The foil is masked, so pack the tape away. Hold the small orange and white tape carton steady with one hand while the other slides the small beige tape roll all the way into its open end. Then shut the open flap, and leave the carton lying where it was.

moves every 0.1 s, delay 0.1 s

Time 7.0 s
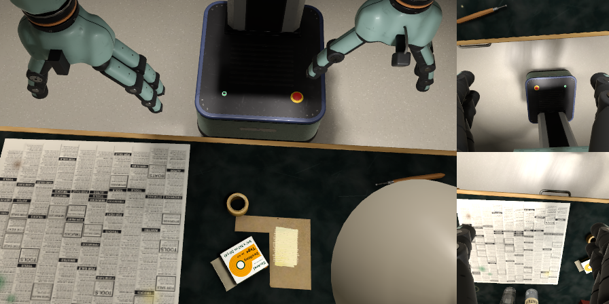C567 R448647336500600500600500495152t500408677i515590678m485590678e451568424 L557658353500600500400500505152t500592677i515409678m485409678e590558429

hold
R502501499500503499500t500504500i500497500m500497500 L499501497499502501500t500496500i500504500m500504500
R506503498499507498500t500507500i500493500m500493500 L496502493497504501500t500493500i500508500m500508500
R512506495498513496500t500509500i500490500m500490500 L492505486494508503500t500490500i500510500m500510500
R519510493497520493500t500510500i500490500m500490500 L488508479491513504500t500490500i500510500m500510500
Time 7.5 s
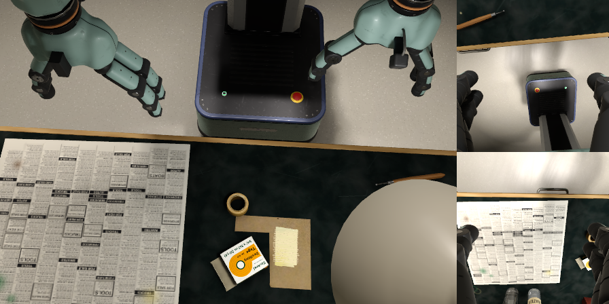C567 R450648335502600499599498488148t500414677i515584679m485584679e451568424 L556659351499600497400499509148t500586677i515416678m485416678e590558429

R523512491497525491500t500509499i500490499m500490499 L486511474489516505500t500491500i500510500m500510500
R525513489496528490500t500507499i500490499m500490499 L484512471487517506500t500493500i500510500m500510500
R526514489496529490500t500506500i500490500m500490500 L484511470486517507500t500494500i500510500m500510500
R527513490495529490500t500506500i500490500m500490500 L484511470486518507500t500494500i500510500m500510500
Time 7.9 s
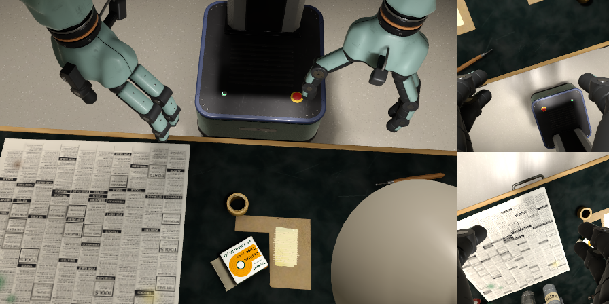C567 R460653331513599492587484453123t500425676i515571678m485571678e451568424 L550664339489598483406495533123t500575677i515429678m485429678e591560426

R526513490495529490500t500507500i500489500m500489500 L485512470487518507500t500493500i500511500m500511500
R526514490496529489500t500508500i500489500m500489500 L485512470487518507500t500493500i500511500m500511500
R526515490498527487500t500508500i500489500m500489500 L484512469486518507500t500492500i500511500m500511500
R524516490499525484500t500508500i500489500m500489500 L484512469486518507500t500492500i500511500m500511500
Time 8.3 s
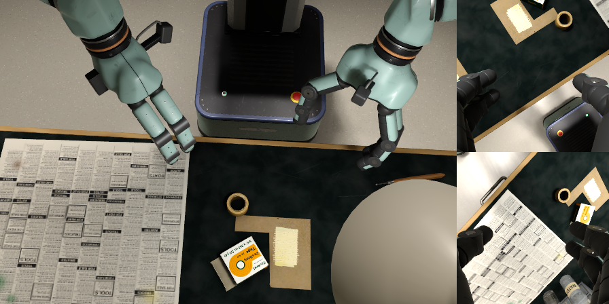C567 R470658327521596480561472426104t500433677i515559678m485559678e453567426 L543668328476593472416495554104t500567677i515441678m485441678e596565420

R523518490501522481500t500509500i500489500m500489500 L484512469486518507500t500491500i500505500m500505500
R522520491502521478500t500509500i500489500m500489500 L484512469486518507500t500491500i500504500m500504500
R523521491502520476500t500509500i500489500m500489500 L484513468486518507500t500491500
R522521491502520475500t500509500i500495500m500495500 L485513468487518507500t500500499i500503500m500503500
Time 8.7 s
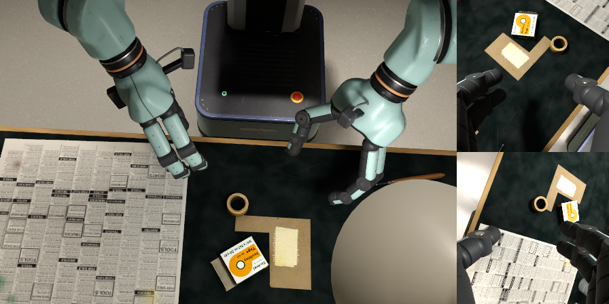C567 R482667322539587471518462409077t500445677i515544678m485544678e451569423 L535673313457582463436502577083t500555677i515450678m485450678e603575410

R522521490502519475500t500509500i500496500m500496500 L485512469487518507500t500489499i500512499m500512499
R523521491502519476500t500510500e479518490 L486511470487517507500t500498500i500501500m500501500
R523520492502519476500t500503500i500497500m500497500 L489509475489514506500t500495500i500501500m500501500
R522519492502518477500t500512498i500489498m500489498 L492506483492510505500t500502500i500494500m500494500
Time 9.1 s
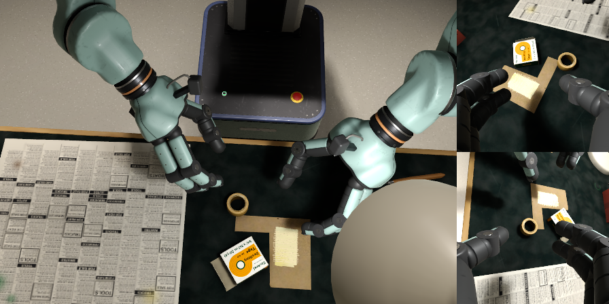C567 R492675317557572460479466408060t500456677i515539678m485539678e443575419 L528678300441571462457512589071t500549677i515456678m485456678e612594398

R516516493502515481500t500502500i500499500m500499500 L495503491495505503500t500501500
R511511496501511487500t500504500i500499500m500499500 L498501496i500497500m500497500
R507505498500506492500t500499501i500505501m500505501 L500500499
hold
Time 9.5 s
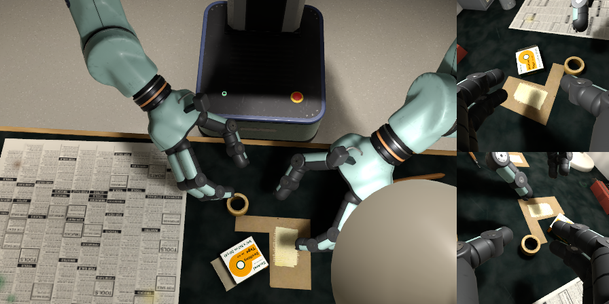C567 R499681315564559450454477414052t500461676i515535678m485535678e433584416 L527679296436567462462516591075t500550677i515452678m485452678e615603394

hold
Ri500501500m500501500
R501500500
hold
R500500500
R500502499t500501500i500499500m500499500
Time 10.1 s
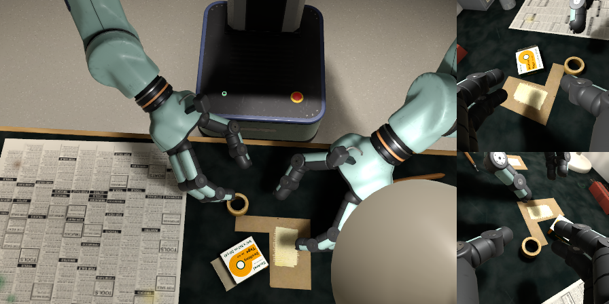C567 R499681314564557450453478415055t500461677i515538678m485538678e431586415 L527679296436567462462516591076t500550677i515452678m485452678e615604394

R501506497t500506499i500496499m500496499
R502513494t500502500i500499500m500499500
R503521490t500504500i500497500m500497500
R504525490t500499500i500500501m500500501
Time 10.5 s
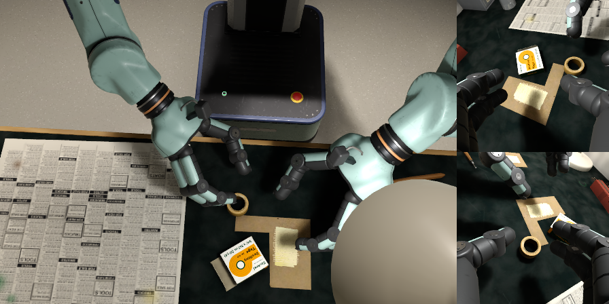C567 R500685313565557450453478414050t500464676i515536678m485536678e431588414 L527679296436567462462516591076t500550677i515452678m485452678e615604394

R503524491
R502520494
R502517497
R502513498
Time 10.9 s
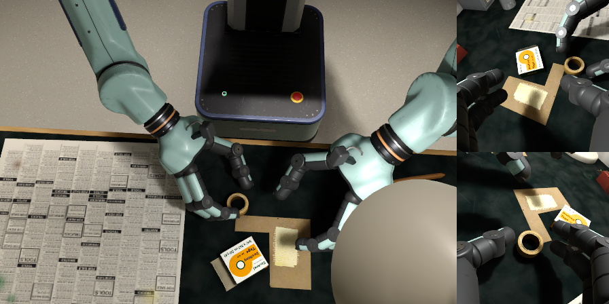C567 R501695309565557450453478414050t500463676i515536679m485536679e431597408 L527679296436567462462516591076t500550677i515452678m485452678e615603394

R501508499
R500504500
hold
hold
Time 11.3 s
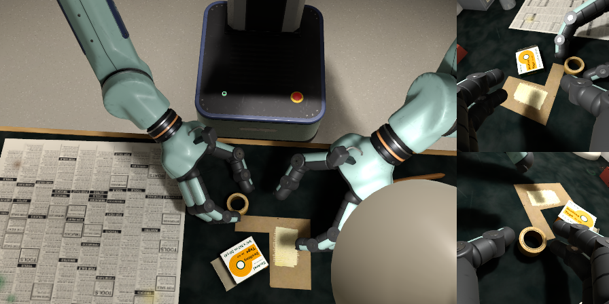C567 R501698309565557450453478415050t500463676i515536679m485536679e430601407 L527679296436567462462516591076t500550677i515452678m485452678e615604394

R500500500
hold
Rt500501500i500497499m500497499
Rt500505500i500494499m500494499
Rt500508500
Rt500504500i500495500m500495500
Rt500504500i500496500m500496500
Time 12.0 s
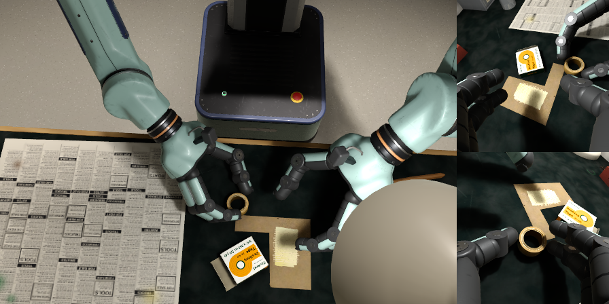C567 R501698309565557450453478415039t500469676i515531678m485531678e430601407 L527679296436567462462516591076t500550677i515452678m485452678e615604394

Rt500503500i500496500m500496500
Rt500502500i500499500m500499500
Rt500504499i500499499m500497499
Rt500507498i500497499m500495499
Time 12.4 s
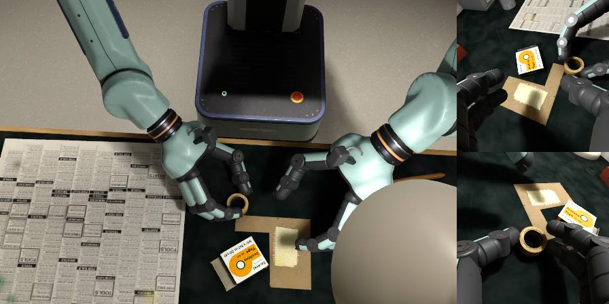C567 R501698309565557450453478415035t500471677i515527678m485529678e430601407 L527679296436567462462516591076t500550677i515452678m485452678e615604394

hold
R500499500t500507498i500496499m500493498
R500496500m500492498
R500491500m500491498
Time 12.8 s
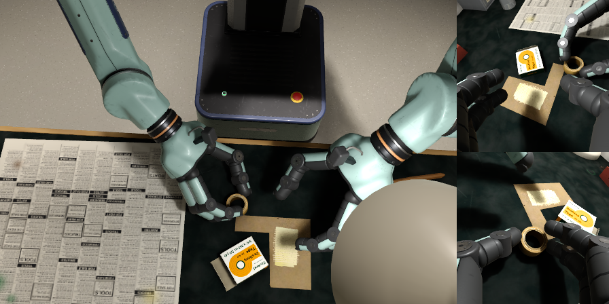C567 R501698309565557450453478415031t500473676i515524676m485529678e430601407 L527679296436567462462516591076t500550677i515452678m485452678e615604394

R499483501500499500500i500498500
R498474502500497501500
R495465503501492504500 L498500499
R492458505501487506500 L494501496
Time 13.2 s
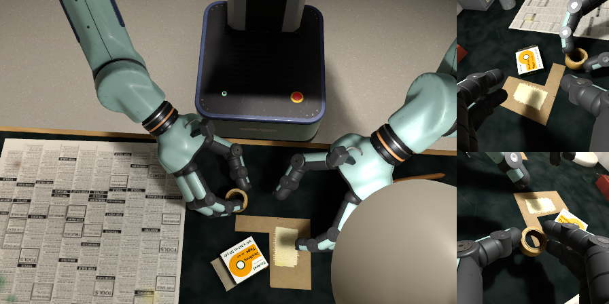C567 R501689309566558452456477413030t500473676i515522676m485529678e432595409 L527679296436567462462516591076t500550677i515452678m485452678e615604394

R490458506502482507500 L487504490
R488463507502479509500 L480506484
R488470507503477510500 L475507481
R489474507503477510500 L474507481500500500500
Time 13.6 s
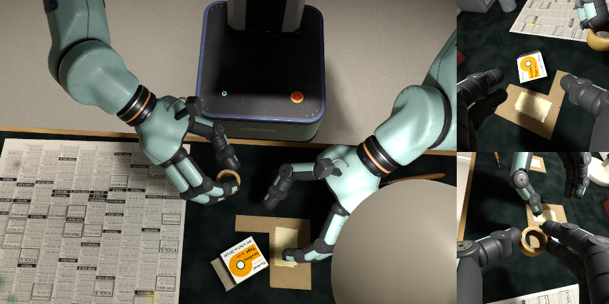C567 R496673312569566470483475405029t500473676i515521676m485529678e441585411 L520681291436567463463515591076t500550677i515452678m485452678e610607391

R489478507503477510500 L479505485
R489480507502478509500 L487504490
R492485505502484507500 L495501495
R496490503502489504500 L499500499
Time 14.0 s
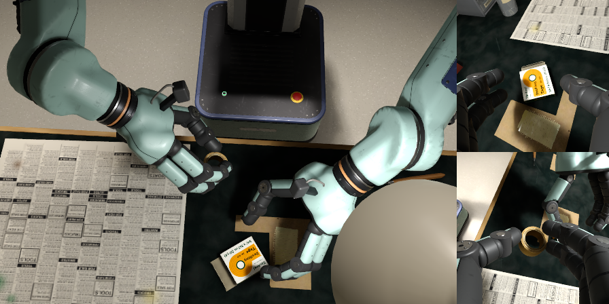C567 R492665316566575491513478403029t500473676i515521676m485529678e446588407 L513683286436567463463515592076t500550677i515452678m485452678e600613387

R499495502501494502500
hold
hold
hold
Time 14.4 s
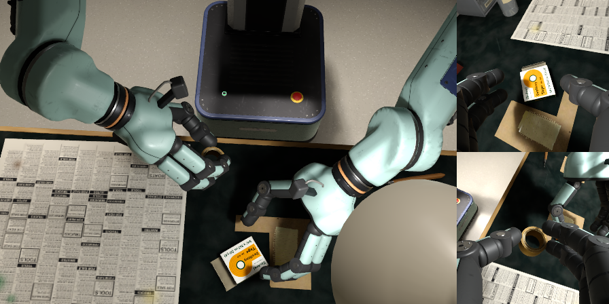C567 R491662317563578499524480405029t500473676i515521676m485529678e448591405 L513683286436567462463515591076t500550677i515452678m485452678e600613386

hold
L499504500t500499500i500501500m500501500
L497508499t500496500i500503500m500503500
L495515497t500499500i500501500m500501500
L494519496500499500500t500498500i500502500m500502500
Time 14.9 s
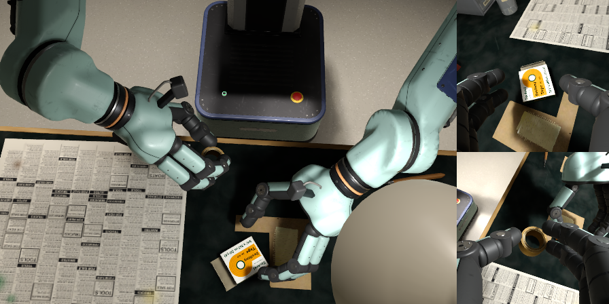C567 R491662317563578499523480405029t500473676i515521676m485529678e448591405 L512686285436567463463515591072t500548677i515453678m485453678e599614386

L495521497t500500499i500501500m500501500
L496519498t500500499
L498516499t500501500
L499513500t500500501
